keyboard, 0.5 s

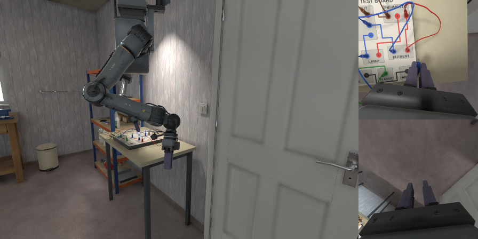R -45 379 769, -5 95 -32, 19 32 93, 25. L -339 388 1452, 29 95 13, 43 0 -90, 11. Base. Camera 1355, 0 20 98, 100 -2 0

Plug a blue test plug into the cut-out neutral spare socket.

L> a5 r15 w95 k9 q2 j19 x11
